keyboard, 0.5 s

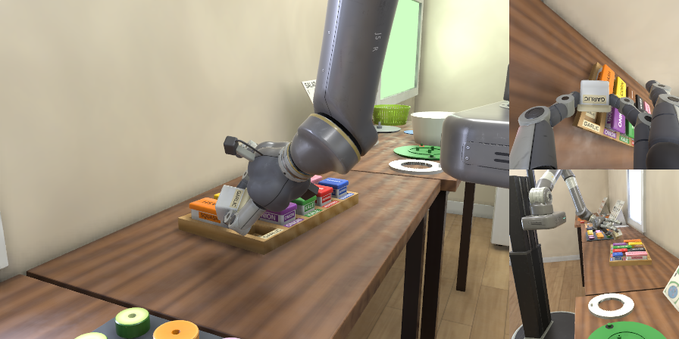R -33 256 815, -50 53 68, 31 -62 72, 43, tips 0 -34 175, 30 97 175, 0 33 177, -30 95 176. Base. Camera 1220, 0 24 97, 100 2 0

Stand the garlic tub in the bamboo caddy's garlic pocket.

> a24 r1 s24 i5 q9 l18 x15 index 0 -2 1
